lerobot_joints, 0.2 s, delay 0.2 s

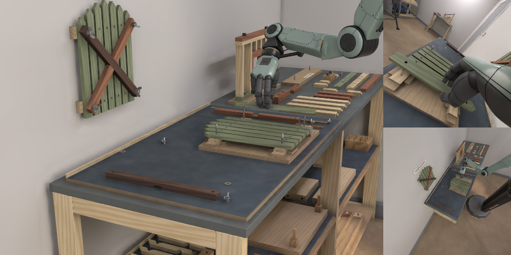R joints 26 20 74 42 -110 -104, 526 -79 116, -1 12 -99, 4 99 12, 24, tips 19 33 148, 31 76 150, 8 76 150, -13 51 67. Torso joints 836. Base. Camera -33 1626 580, 43 -86 -29, -90 -44 -2
{"j1.pos": 26.4, "j2.pos": 19.8, "j3.pos": 74.4, "j4.pos": 42.1, "j5.pos": -110.2, "j6.pos": -104.2, "grip.pos": 21, "thumb_x.pos": 19.3, "thumb_y.pos": 33.3, "thumb_z.pos": 148.3, "index_x.pos": 31.1, "index_y.pos": 76.0, "index_z.pos": 149.5, "middle_x.pos": 8.2, "middle_y.pos": 76.0, "middle_z.pos": 149.7, "ring_x.pos": -13.4, "ring_y.pos": 50.8, "ring_z.pos": 67.4, "t1.pos": 836.3, "forward.pos": 0.0, "left.pos": 0.0, "turn_left.pos": 0.0}

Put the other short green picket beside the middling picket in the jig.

{"j1.pos": 26.5, "j2.pos": 19.7, "j3.pos": 74.1, "j4.pos": 42.2, "j5.pos": -109.9, "j6.pos": -105.1, "grip.pos": 8, "thumb_x.pos": 21.1, "thumb_y.pos": 52.1, "thumb_z.pos": 142.9, "index_x.pos": 29.8, "index_y.pos": 67.1, "index_z.pos": 146.9, "middle_x.pos": 7.2, "middle_y.pos": 67.0, "middle_z.pos": 145.8, "ring_x.pos": -13.3, "ring_y.pos": 50.8, "ring_z.pos": 67.4, "t1.pos": 836.3, "forward.pos": 0.0, "left.pos": 0.0, "turn_left.pos": 0.0}
